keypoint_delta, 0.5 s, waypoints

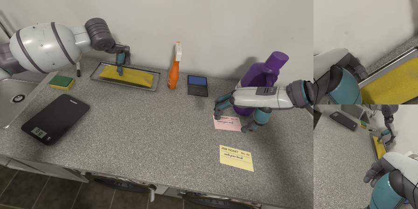R 273 389 246, 1 100 0, -81 1 59, 67, tips 21 14 153, 30 102 155, 5 102 155. L -143 491 624, 0 100 0, -20 0 -98, 68, tips 21 -13 153, 30 -102 155, 5 -102 155. Base. Camera 1473, 5 79 61, 100 -7 0

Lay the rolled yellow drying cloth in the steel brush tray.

R500500499503501497497501503t500500500i500500500m500500500 L484431423501499504499499496t500500500i500500500m500500500 B500500500
